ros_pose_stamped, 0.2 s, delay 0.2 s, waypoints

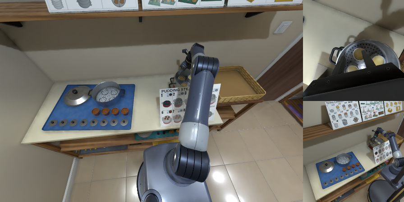R 728 -179 978, 23 18 -96, 62 -78 0, 52. Base. Head -6 54. Camera 14 145 1593, 58 -6 -81, -10 -99 0
pose: {position: {x: 0.7281, y: -0.1791, z: 0.9775}, orientation: {x: -0.933, y: -0.326, z: -0.142, w: 0.048}}
gripper: {position: 0.0515}
base: {forward: 0.0000, left: 0.0000, turn_left: 0.000}
head: {pan: -0.101, tilt: 0.949}

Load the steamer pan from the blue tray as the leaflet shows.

pose: {position: {x: 0.6944, y: -0.0894, z: 0.9901}, orientation: {x: -0.935, y: -0.321, z: -0.143, w: 0.048}}
gripper: {position: 0.0327}
base: {forward: 0.0000, left: -0.0002, turn_left: 0.000}
head: {pan: -0.100, tilt: 0.949}
